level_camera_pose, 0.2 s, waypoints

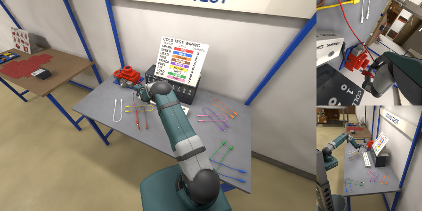R -138 683 831, 26 24 93, -97 6 26, 1, tips 18 34 106, 19 56 108, 6 45 63. Base. Head -15 49. Camera 856, 0 75 66, 100 0 0
R466671458526524593403506526001t500500500i500500500m500500500 B500500500 E500500

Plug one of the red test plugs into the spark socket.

R467682461527528592404497529000t502516491i503484490
